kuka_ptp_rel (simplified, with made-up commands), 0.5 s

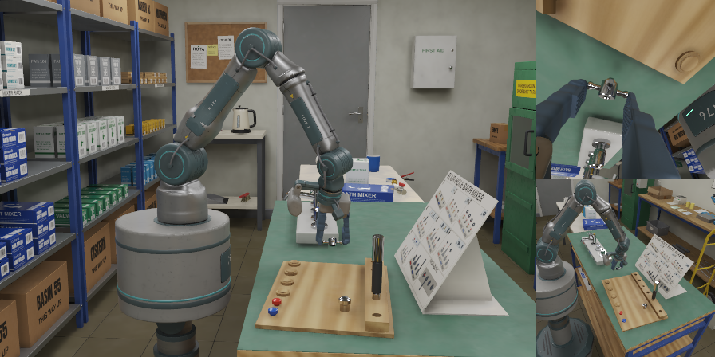R joints 16 31 119 24 44 -130, 450 -47 67, -12 33 -94, -99 -8 9, 58. Torso joints 175. Base. Camera 395 -1672 528, -6 98 -17, 100 6 0

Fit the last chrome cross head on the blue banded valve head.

PTP_REL {A1 -6.55, A2 -2.43, A3 3.45, A4 -38.53, A5 -8.78, A6 39.95}
GRIP(54.9)
